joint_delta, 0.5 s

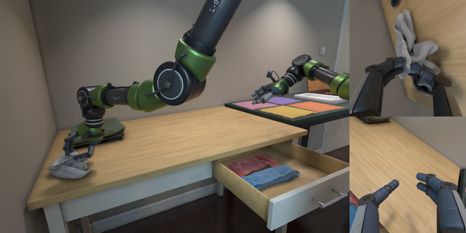R joints 17 -8 114 52 -104 16, 515 -181 1001, 74 39 -55, 63 -69 36, 36, tips 0 -27 145, 12 26 147, -12 26 146. L joints 37 25 63 -2 -84 25, 561 637 881, 33 62 -71, -33 -63 -70, 15, tips 0 17 145, 12 -15 146, -12 -15 147. Torso joints 721. Base. Camera -201 533 1184, 90 -36 -26, -38 -92 -5

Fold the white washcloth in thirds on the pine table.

R500500500500500500499t500500500i500500500m500500500 L497483519481542506515t500508500i500492500m500492500 B500500500
